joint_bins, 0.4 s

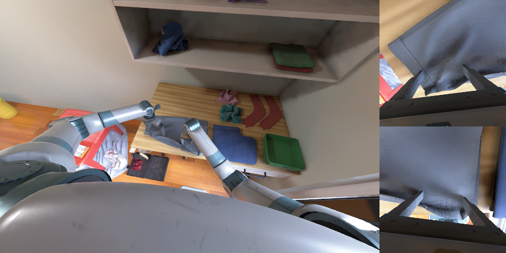R joints 18 -6 -44 83 9 -100 55, 469 64 819, -1 0 -100, -17 -98 0, 120. L joints 40 45 -70 87 57 -71 25, 543 343 820, -1 0 -100, -26 -96 0, 120. Torso joints 931. Base. Head 10 58. Camera 123 15 1641, 52 9 -85, 17 -98 0

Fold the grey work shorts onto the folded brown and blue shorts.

128 129 128 132 127 126 129 240 129 129 129 131 128 126 130 240 128 128 128 128 128 128
